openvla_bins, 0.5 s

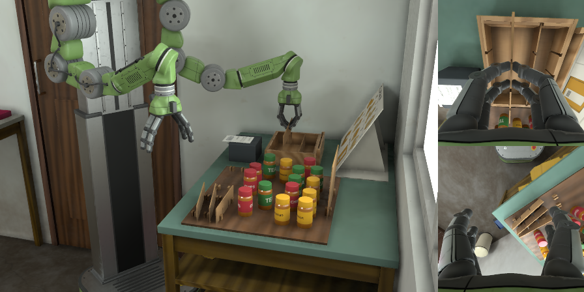R -157 -13 1485, 2 94 33, 80 -21 57, 126, tips 18 -74 147, 18 74 147, -18 74 147, -18 -74 147. L 284 -87 1970, 2 93 36, 96 8 -26, 0, tips 18 7 146, 18 -6 146, -18 -6 146, -18 7 146. Base. Camera 1502, -2 -94 -33

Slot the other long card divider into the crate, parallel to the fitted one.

128 128 128 128 128 128 255 128 128 128 128 128 128 128 128 128 128 128 128 127 145 131 126 128 129 0 128 128 128 128 128 128 128 128 128 128 128 128 128 128 128
